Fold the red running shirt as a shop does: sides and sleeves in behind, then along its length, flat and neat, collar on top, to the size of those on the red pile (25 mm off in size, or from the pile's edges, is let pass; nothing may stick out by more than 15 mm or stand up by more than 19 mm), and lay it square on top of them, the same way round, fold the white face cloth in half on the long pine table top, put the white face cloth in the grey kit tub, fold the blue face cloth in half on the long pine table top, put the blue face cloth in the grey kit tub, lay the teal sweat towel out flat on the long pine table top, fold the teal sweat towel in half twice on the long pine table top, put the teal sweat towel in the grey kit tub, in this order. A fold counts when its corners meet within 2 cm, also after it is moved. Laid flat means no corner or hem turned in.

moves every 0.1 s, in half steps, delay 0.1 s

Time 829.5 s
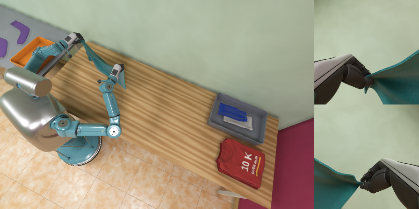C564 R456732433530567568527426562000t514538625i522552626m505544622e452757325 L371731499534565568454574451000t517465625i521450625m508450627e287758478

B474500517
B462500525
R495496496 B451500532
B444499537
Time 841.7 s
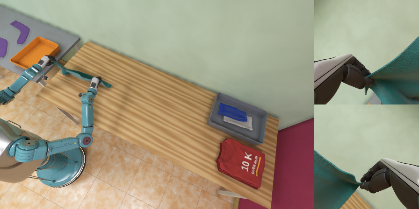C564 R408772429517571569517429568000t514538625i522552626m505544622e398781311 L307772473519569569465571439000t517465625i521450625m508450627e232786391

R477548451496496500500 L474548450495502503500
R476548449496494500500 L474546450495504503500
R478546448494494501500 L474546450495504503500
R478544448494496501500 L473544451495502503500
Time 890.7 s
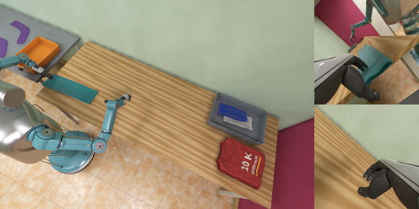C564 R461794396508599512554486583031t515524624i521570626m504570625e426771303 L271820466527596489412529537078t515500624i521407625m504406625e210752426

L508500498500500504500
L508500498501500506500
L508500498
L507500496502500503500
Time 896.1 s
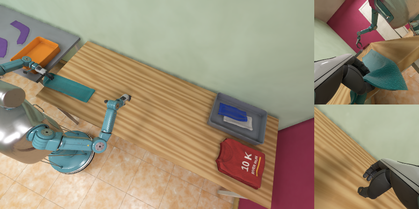C564 R461794396508599512554486583031t515524624i521570626m504570625e426771303 L280820462542589482417545534018t516475624i521443624m504440624e212761425

Lt499500501
Li500500501
hold
Li500501501m500501501
Lt500499500i500502500m500502501
hold
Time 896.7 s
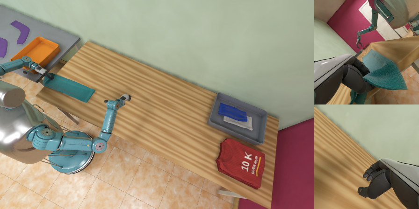C564 R461794396508599512554486583031t515524624i521570626m504570625e426771303 L279820462542589482417545534017t515475625i521444625m504441625e212761425

R492500502 L495500503t500501500i501496500m500497500
R483500506500498500500 L490500506502500499500t500505500i501486501m500488500
R466500509498496501500 L493496504t500509500i500481500m500485500
R450500514498494501500 L500494500i500483500m500487500
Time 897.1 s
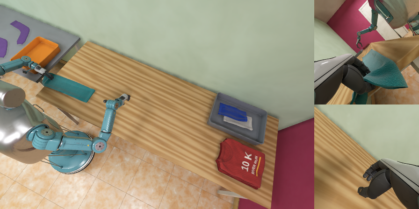C564 R458794397508599512553486584031t515524624i521570626m504570625e426771303 L278820463542589483418545534027t515478625i521436626m504435626e212761425

R430502519496492500500 L503492498m500490500
R417504525496488500500 L503492498
R418502524497488502500 L504492500
R428502520497490502500 L503494501
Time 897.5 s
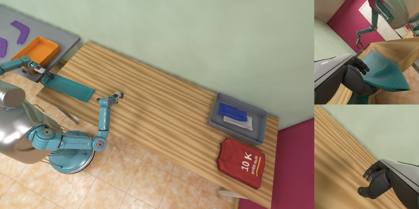C564 R443794401507599510547488587031t515524624i521570626m504570625e425773306 L279819463542589483418545534046t515484625i521423626m504423626e212760425

R436502518497492502500 L502494499
R439502518498492501500 L502496499
R439504518498492501500 L502496499
R437506520497490502500 L502496499
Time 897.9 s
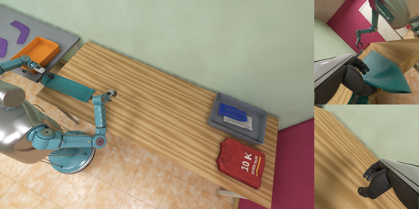C564 R429795405505599509542490590031t515524624i521570626m504570625e423776311 L279817463542589483418545534046t515484625i521423626m504422626e211759425

R436504518497490502500 L502496499
R434504519496490500500 L502496499
R438506517496490500500 L502496499
R440506517497492502500 L502498499
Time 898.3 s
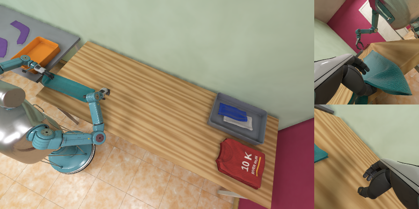C564 R417796408504600506536492593031t515524624i521570626m504570625e420778317 L280817462542589483418545534046t515484625i521423626m504422626e211758425

R442506516497492502500 L503498498
R440506517497490502500
R428510520497486502500
R412514525495484503500
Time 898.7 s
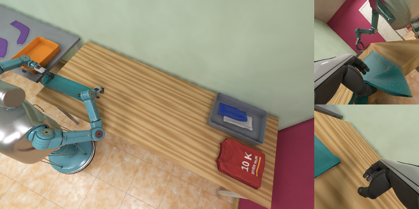C564 R403797412503600504529496596031t515524624i521570626m504570625e416780323 L280816462542589483418545534046t515484625i521423626m504422626e211758425

R410516524494482501500
R416516523494480501500e475504543
R427518519494480501500e478502537
R435518516494482501500e478502532
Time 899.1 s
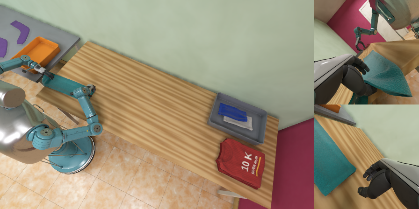C564 R387800417501600500518500598031t515524624i521570626m504570625e411782333 L280816462542589483418545534046t515484625i521423626m504422626e211758425

R444518513493482504500
R454520509493482504500
R464522506495488503500
R470522504
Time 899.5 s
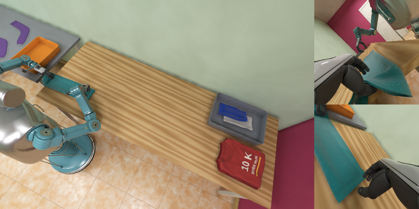C564 R374805419500600495503505600031t515524624i521570626m504570625e406783338 L280816462542589483418545534046t515484625i521423626m504422626e211758425

R473526502497500499500
R475530501496500500500
R480532503496500500500
R482532501
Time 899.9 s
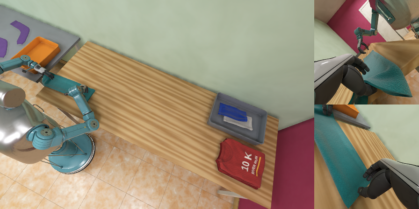C564 R369810420500600492502508600031t515524624i521570626m504570625e403785340 L280816462542589483418545534046t515484625i521423626m504422626e211758425

R487528501497500499500
R491526501
R496520500
R497516499498500501500
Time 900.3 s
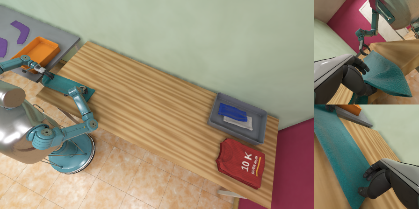C564 R366816420500600490502510599031t515524624i521570626m504570625e400787340 L280816462542589483418545534046t515484625i521423626m504422626e211758425

R500512500
R500508500
hold
hold
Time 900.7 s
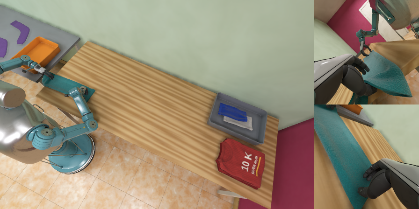C564 R365819420500599490502510599031t515524624i521570626m504570625e399788340 L280816462542589483418545534046t515484625i521423626m504422626e211758425

R502500499
R503500498
R506500499
R510500497
R511502495
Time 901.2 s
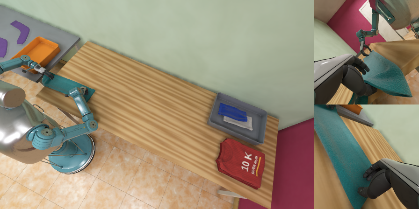C564 R366818420499599490502510599031t515524624i521570626m504570625e400788339 L280816462542589483418545534046t515484625i521423626m504422626e211758425

R511502495
R511500495
R511500495
R511502495
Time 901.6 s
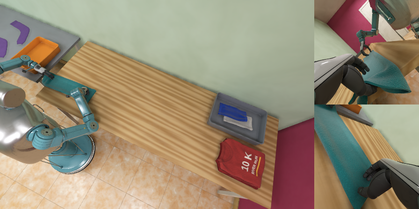C564 R369818419499599490502510599031t515524624i521570626m504570625e401788338 L280816462542589483418545534046t515484625i521423626m504422626e211758425

R510502497
R508500498
hold
R502500499i500501499
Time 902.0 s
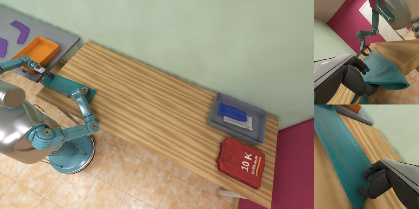C564 R370819418499599490502510599031t515524624i521570626m504570625e402787336 L280816462542589483418545534046t515484625i521423626m504422626e211758425

Rm501500500
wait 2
Lt500493500i500506500m500506500
R500498500i500500501 L498500501
R500496500m499499500 Lt500494500i500506500m500506500
R500494500i500499501 L497502502t500495500i500506500m500506500
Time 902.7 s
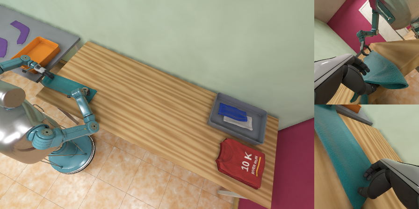C564 R370819418500599490502510599031t515524624i521571625m505570625e402787336 L280816462542589483418545534037t515479625i521427626m504427626e211758425

R500492500502500499500m499500500 Lt500495500i500506500m500506500
R500488500 L497502502i500506500m500506500
R502482499 Lt500495500i500507500m500506500
R502480499503500501500 L497500499t500495500i500506500m500506500
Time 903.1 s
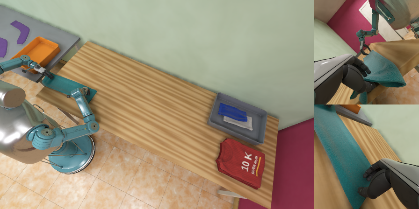C564 R370817418500600490502510600031t515524624i521570626m504570625e403787337 L280817462542589483418545534026t515474625i521433626m504433626e211758425

R505476497505500501500 L497500499t500495500i500507500m500506500
R513474494507502500500 L496500500t500495500i500507500m500506500
R530468489509504499500 L497502502t500495500i500507500m500506500
R548464483511504498500 L497502502t500494499i500507499m500506499
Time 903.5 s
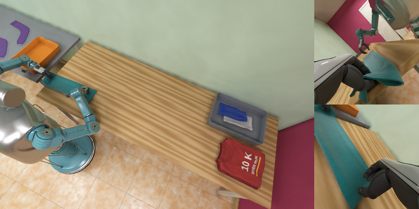C564 R371812418500600493502507600031t515524624i521570626m504570625e404786336 L279817462542589483418545534013t515469625i521441626m504440626e211758425

R564462475512504500500 L497502502t500494499i500508498m500506499
R577462472512504500500 L496502500t499494499i500508498m500506499
R581464472512502500500 L496502500t499498500m500506500
R582468474511502498500 L495502503i499501499m500506499
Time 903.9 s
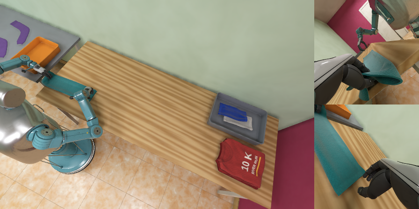C564 R385804413500600502506498600031t515524624i521570626m504570625e412784327 L278817463542589483418545534004t516466625i522447626m504447626e211758425

R580474475509500499500e539474441 Lt500490497i498505498m500503498
R577478477509496499500 Lt501479493i498512495m500506496
R577482477507494500500 Lt503469488i498520492m501509495
R580484477507492500500 Lt504467486i498521490m501510494
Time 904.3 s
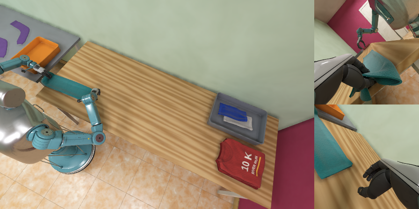C564 R399799409500600509506491599031t515524624i521570626m504570625e420779315 L277817463542589483418545534003t515467625i521448626m504449626e211759425

R583486478507490500500
R583488478504490500500 Li498520490
R575492480504492500500
R565494484504494500500
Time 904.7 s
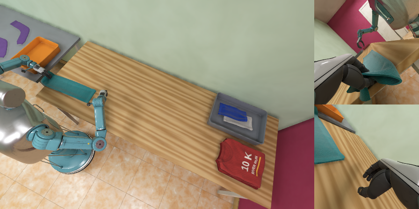C564 R416795404500599514499486599031t515524624i521570626m504570625e424774305 L277817463542589483418545534001t515465625i521449626m505449625e211759425

R554498486503496501500
R543498490503496501500
R529498494
R517500497502498499500
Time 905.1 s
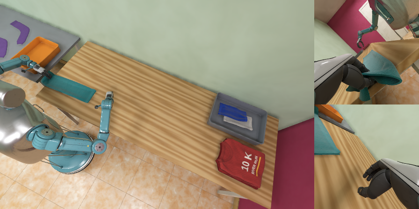C564 R430794401498599517495483598031t515524624i521570626m504570625e426771301 L277817463542589483418545534001t515465625i522449626m505449625e211759425

R508500498
hold
hold
hold
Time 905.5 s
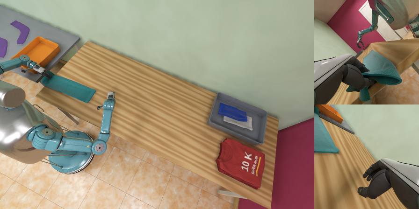C564 R433794400499598518493482598031t515524624i521570626m504570625e426770300 L277817463542589483418545534001t515465625i522449626m505449625e211759425

hold
hold
R498500501
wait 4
Le500516493
Le502532485
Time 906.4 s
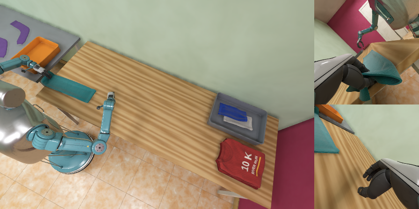C564 R432794400499598518494482598031t515524624i521570626m504570625e426770300 L277817463542589483418545534001t515465625i522449626m505449625e211759425

Le505542481
R499500498 Le509544480
Le512544481
R500500500
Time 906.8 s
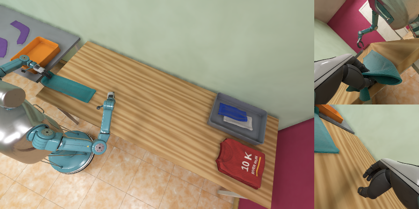C564 R432794400499598518494482598031t515524624i521570626m504570625e426771300 L277817463542589483418545534001t515465625i522449626m505449625e212767421

L500500500
L500498500
hold
L500496500
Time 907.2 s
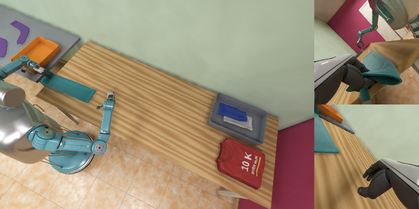C564 R432794400499598518494482598031t515524624i521570626m504570625e426770300 L277817463542589483418545534001t515465625i522449626m505449625e213770420

L502494499501500502500
L502492499
L502492499499500503500
L502490499
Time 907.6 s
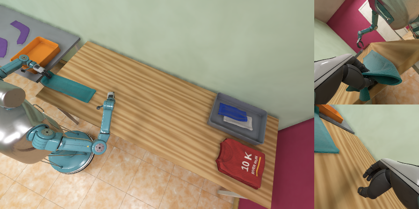C564 R432794400499598518494482598031t515524624i521570626m504570625e426770300 L277816463541590483417544535001t515465625i522449626m505449625e213769420

L503488501501500502500
L504486500m500510495
L505486497502500503500
L507482496
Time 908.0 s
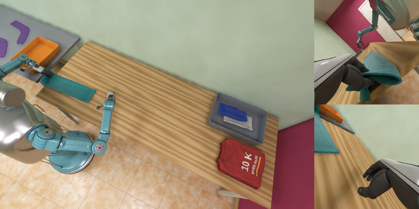C564 R432794400499598518494482598031t515524624i521570626m504570625e426770300 L278814463540590484417543535001t515465625i522449626m505449625e212767420

L508480498502500503500
L508478498500500504500
L510476497500500504500
L513472494503500505500
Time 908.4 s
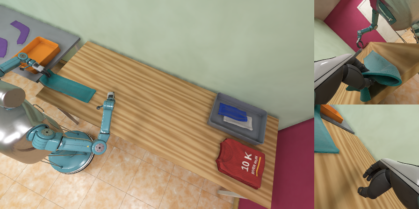C564 R432794400499598518494482598031t515524624i521570626m504570625e426770300 L280810462537591485416541535001t515465625i522450626m506449626e211765420

L516470492504500507500
L521466492503500510500
L526464489505500511500
L532462487505500511500
